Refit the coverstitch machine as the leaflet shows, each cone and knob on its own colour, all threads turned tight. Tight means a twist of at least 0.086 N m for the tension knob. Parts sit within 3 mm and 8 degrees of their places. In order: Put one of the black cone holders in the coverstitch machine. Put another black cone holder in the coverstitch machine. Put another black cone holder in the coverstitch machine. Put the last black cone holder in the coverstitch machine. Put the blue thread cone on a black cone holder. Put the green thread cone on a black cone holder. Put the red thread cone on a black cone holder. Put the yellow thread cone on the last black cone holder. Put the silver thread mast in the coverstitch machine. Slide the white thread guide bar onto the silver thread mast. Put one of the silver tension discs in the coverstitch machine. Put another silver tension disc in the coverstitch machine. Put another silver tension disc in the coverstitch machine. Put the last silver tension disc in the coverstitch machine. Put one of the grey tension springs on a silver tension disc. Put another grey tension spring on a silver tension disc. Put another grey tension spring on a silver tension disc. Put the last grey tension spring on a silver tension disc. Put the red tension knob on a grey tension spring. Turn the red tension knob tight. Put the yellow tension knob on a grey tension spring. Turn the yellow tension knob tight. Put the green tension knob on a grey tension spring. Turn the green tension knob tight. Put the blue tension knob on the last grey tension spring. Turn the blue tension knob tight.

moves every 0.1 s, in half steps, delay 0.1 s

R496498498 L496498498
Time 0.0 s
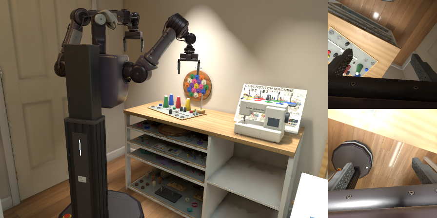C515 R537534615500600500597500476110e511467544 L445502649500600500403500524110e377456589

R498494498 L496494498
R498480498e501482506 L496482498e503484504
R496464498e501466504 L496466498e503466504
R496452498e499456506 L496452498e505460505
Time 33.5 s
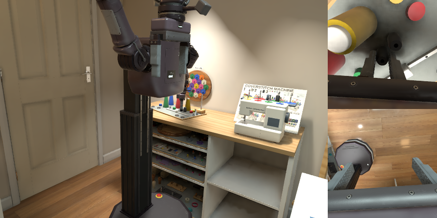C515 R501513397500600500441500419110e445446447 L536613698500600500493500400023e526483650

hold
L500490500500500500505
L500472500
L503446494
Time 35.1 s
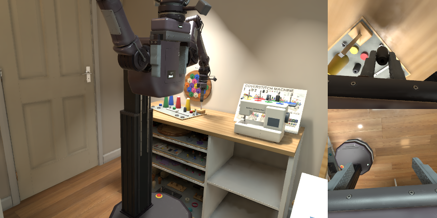C515 R501513397500600500441500419110e445446447 L576584666500600501493501400023e544453630

L574466439e501492492
L574462441e499494496
L572460442
L570458442
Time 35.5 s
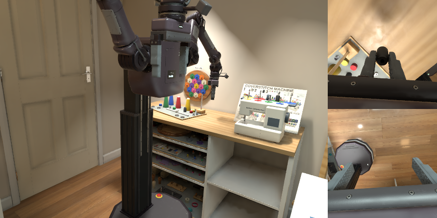C515 R501513397500600500441500419110e445446447 L593576653500600501493501400023e545451627

L572456442e513500496
L572452442e504514515
L569450444e505526527
L567448446e514534530
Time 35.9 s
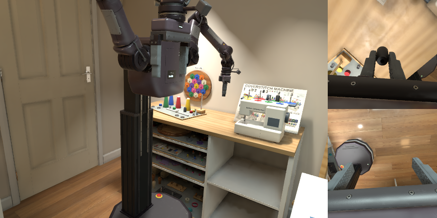C515 R501513397500600500441500419110e445446447 L610566640500600501493501400023e547453629

L567448446e529534524
L567446446e542520503
L565446446e551502480
L561448447
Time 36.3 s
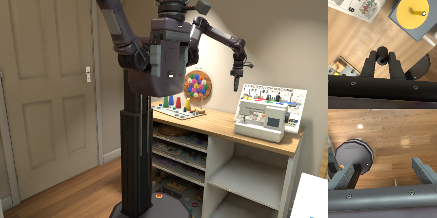C515 R501513397500600500441500419110e445446447 L625554628500600501493501400023e555457630

L556450453
L545464461
L534484470
L523502481
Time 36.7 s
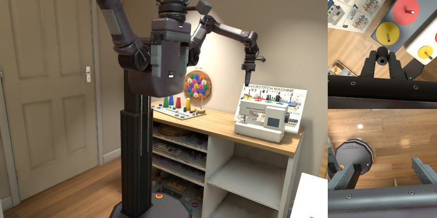C515 R501513397500600500441500419110e444446447 L638545617500600501493501400023e564456624

L511516491
L502518498
hold
hold
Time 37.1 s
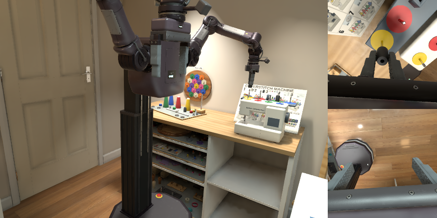C515 R501513397500600500441500419110e444446447 L640549616500600500493500400023e566458624

hold
hold
L498500502
L498502502
L498506502
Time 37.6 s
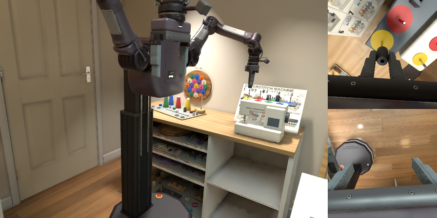C515 R501513397500600500441500419110e444446447 L640549616500600501493501400023e566458624

L496508501
L496510501
L498510500
hold
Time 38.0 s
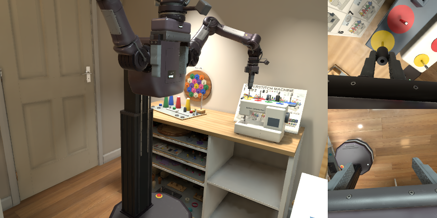C515 R501513397500600500441500419110e444446447 L640551616500600501493501400023e567459624

hold
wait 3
L496498501
hold
hold
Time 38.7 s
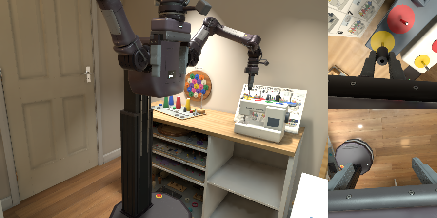C515 R501513397500600500441500419110e444446447 L640551616500600500493500400023e566459625

L496510500
L496526500
L498536502
L498540502
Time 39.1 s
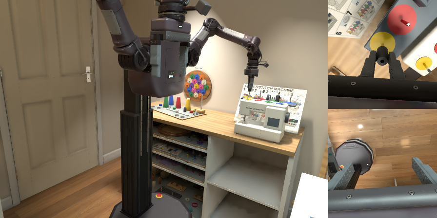C515 R501513397500600500441500419110e444446447 L640556616500600500493500400023e568461626

L496536501
L496528500
L496518500
L496512500
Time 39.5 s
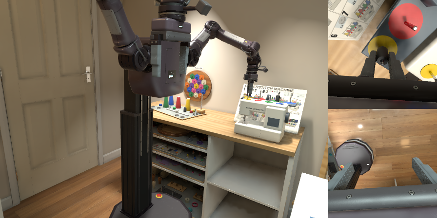C515 R501513397500600500441500419110e444446447 L640563616500600500493500400022e570464627

L496506501
hold
hold
L496498500500498500513
hold
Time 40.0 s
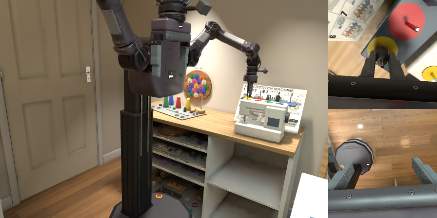C515 R501513397500600500441500419110e444446447 L640564616500600500493500400022e570465627

hold
hold
hold
hold
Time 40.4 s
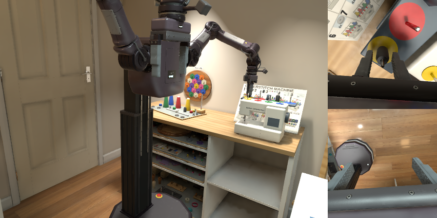C515 R501513397500600500441500419110e444446447 L639564616500600500494500400035e570465628

L498494502
L498476502
L498456500
L494438501
L489430507
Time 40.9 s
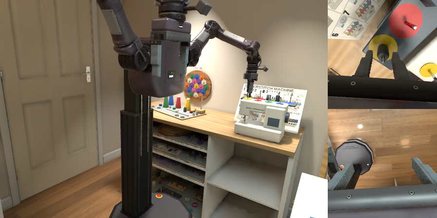C515 R501513397500600500441500419110e444446447 L640558616500600500494500400035e567461626

L475452519500498500500
L460484533500494500500
L442516547498492500500
L430536560500492500500
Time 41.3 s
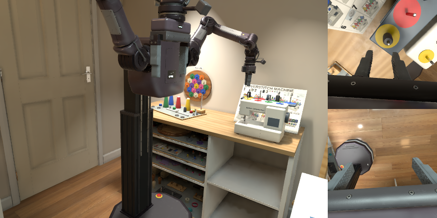C515 R501513397500600500441500419110e444446447 L633550622500600500497500400035e558458629

L423544565500490500500
L421544565500490500500
L421544565500490500500
L423544565500490500500
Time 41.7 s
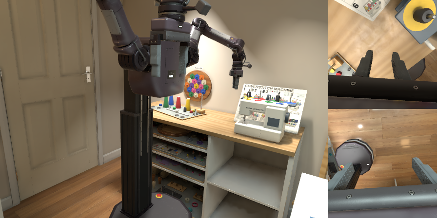C515 R501513397500600500441500419110e445446447 L614562638500600500505500400035e545460636

L423544565500490500500
L423544565502490502500
L423544565502490500500
L424542561500490500500
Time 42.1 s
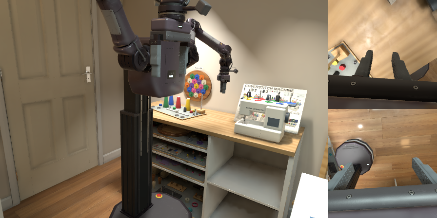C515 R501513397500600500441500419110e445446447 L600571650500600500512500401035e535460638

L433536552500492500500
L442532543500492500500
L440532543500492500500
L435534548502492500500
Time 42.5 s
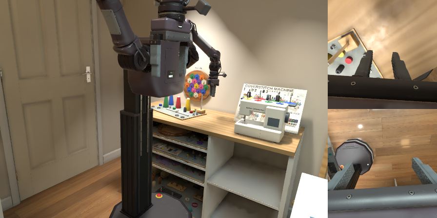C515 R501513397500600500441500419110e445446447 L585579662500600500519500402035e530462639

L427538553502492500500
L420542557500490500500
L418544558500490500500
L418546558500490500500e497516510
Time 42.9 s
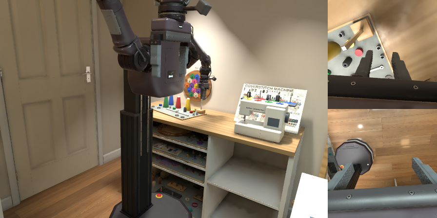C515 R501513397500600500441500419110e445446447 L567590675500600500526500404035e526465641

L420546559500490500500e519512508
L422542559502490500500e529514510
L429536552502490500500e514522514
L438532543500492498500
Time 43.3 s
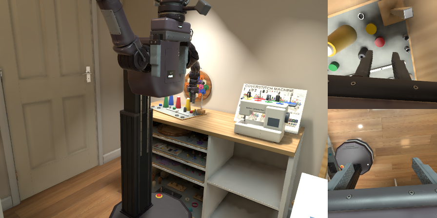C515 R501513397500600500441500419110e445446447 L550600688499600500534500406035e529469644

L456522531
L471514521500498500500
L487506508
hold
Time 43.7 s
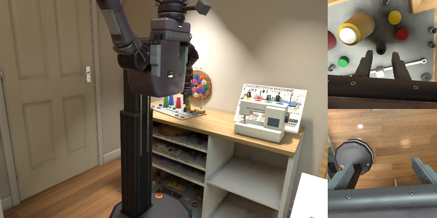C515 R500513397500600500441500419110e445446447 L543603693500600500536500407035e528473646

L500498500
hold
L498500500
L498512500
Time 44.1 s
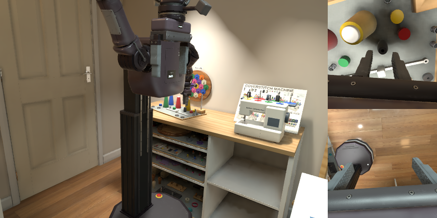C515 R501513397500600500441500419110e445446447 L543603693500600500536500407035e528473646

L500524500
L500528500
L500528500
L498524500
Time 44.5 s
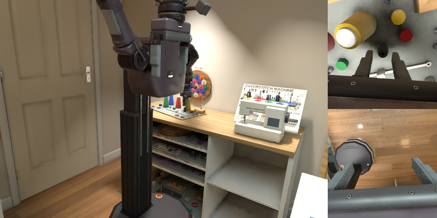C515 R501513397500600500441500419110e445446447 L543609693500600500536500407035e529478648

L498520500
L498514500
L500510500
hold
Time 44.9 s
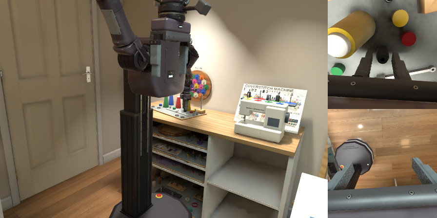C515 R501513397500600500441500419110e445446447 L543613693500600500536500407035e529481649

L498500500
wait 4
L498500498
hold
hold
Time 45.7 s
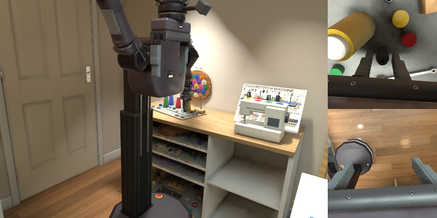C515 R501513397500600500441500419110e445446447 L544613692500600500536500407035e529481649

hold
L500500500500500500496
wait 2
L498498500
hold
L498498500500500500496
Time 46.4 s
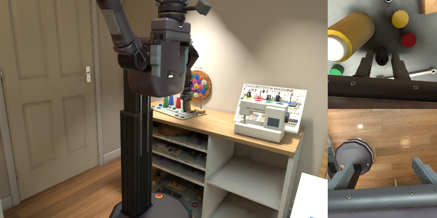C515 R501513397500600500441500419110e445446447 L544613692500600500536500407031e529481649

hold
L498500500500500500496
hold
L498500500500500500496
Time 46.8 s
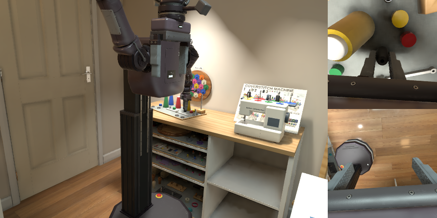C515 R501513397500600500441500419110e445446447 L544613692500600500536500407023e529481649

hold
hold
L500488500500500500496
L500470500
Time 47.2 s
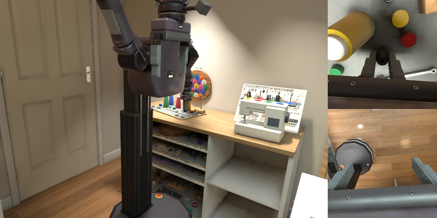C515 R501513397500600500441500419110e445446447 L544613692500600500536500407022e529480649

L505446495
L514426486
L532424472500502498500
L554440456500504498500
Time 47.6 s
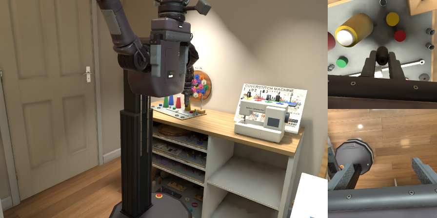C515 R501513397500600500441500419110e445446447 L549597688500600501535500406022e529468643

L567464444500504500500e532460474
L576486437500504500500
L581498436498506500500
L580500438498506500500
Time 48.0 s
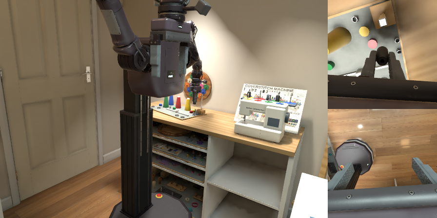C515 R501513397500600500441500419110e445446447 L567594674500600500531500405022e536462639

L580496438500506500500
L579492435500506500500
L574482437500506500500e519498496
L572464442500504498500
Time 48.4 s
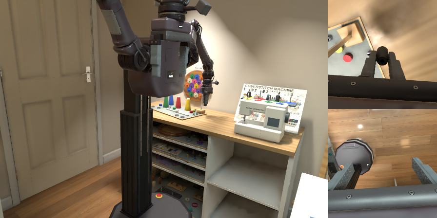C515 R501513397500600500441500419110e445446447 L583592662499600501527501404022e542461638

L565446446498504498500e499486490
L559432451498504500500e494482487
L556424455500504500500
L554424454500504500500
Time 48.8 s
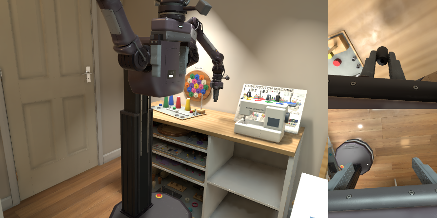C515 R501513397500600500441500419110e445446447 L597578651500600500524500403022e541457634

L556426455498504500500
L556428455498504500500e502500498
L556428455500504500500e502520516
L558428455500504500500e513528522
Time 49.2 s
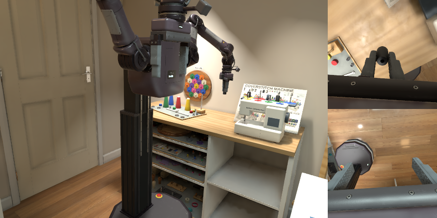C515 R501513397500600500441500419110e445446447 L610561640500600500521500402022e542456633

L558428455500504500500e531520512
L558432453500504500500
L563442447500504500500
L570454442500506500500
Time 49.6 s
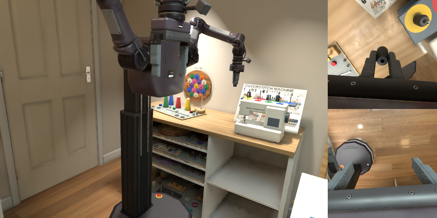C515 R501513397500600500441500419110e445446447 L624546629500600500518500402022e550457632

L574470439500506500500
L576488437500506500500
L578496437498506500500
L576498441498506498500
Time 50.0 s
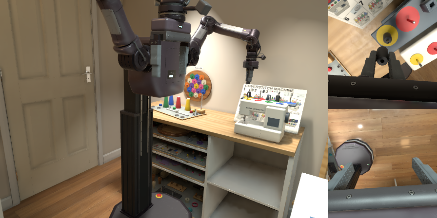C515 R501513397500600500441500419110e444446447 L642543615499600500514500401022e567458623

L565506448
L547516460500504498500
L530522473
L514524488
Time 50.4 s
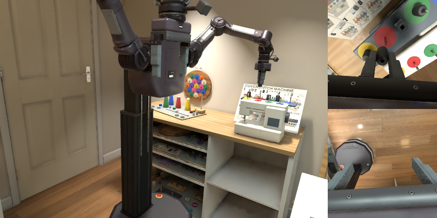C515 R501513397500600500441500419110e444446447 L654547606500600500511500401022e578460614

L502518498
L498508502
hold
L496498500
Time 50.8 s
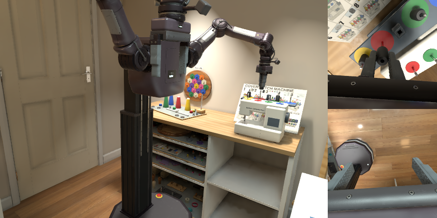C515 R501513397500600500441500419110e444446447 L654549606500600500511500401022e579461615

hold
hold
hold
L496496501
hold
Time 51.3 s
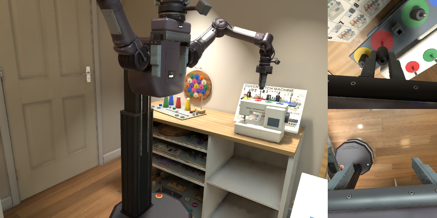C515 R501513397500600500441500419110e444446447 L654549606500600500511500401022e579461615

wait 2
L496500501
L496502501
L496504501
L498506500
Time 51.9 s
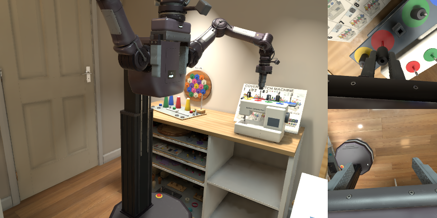C515 R501513397500600500441500419110e444446447 L654549606500600500511500401022e579462615

L498510500
L498510500
L496506501
hold
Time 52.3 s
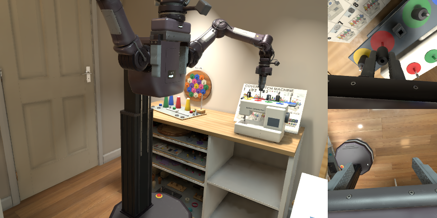C515 R501513397500600500441500419110e444446447 L654552606500600500511500401022e579462616

hold
L498510500
L498526500
L498536502
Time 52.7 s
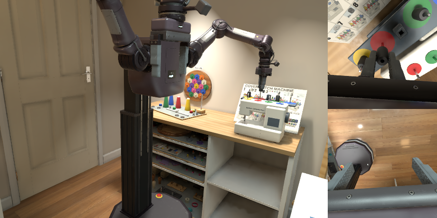C515 R501513397500600500441500419110e444446447 L654554606500600500511500401022e580464616

L498538502
L496534500500500500500
L496528500500500500505
L496520500
